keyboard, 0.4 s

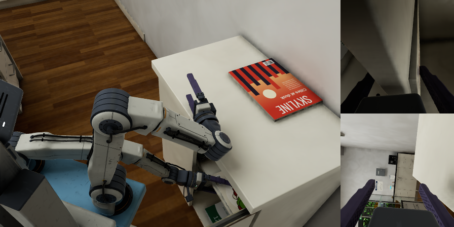R 55 606 676, -25 0 97, 0 100 0, 80. L 218 1061 551, 96 24 -14, 23 -97 -4, 80. Camera 1540, -1 73 68, 100 2 0

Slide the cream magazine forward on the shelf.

L> a42 f1
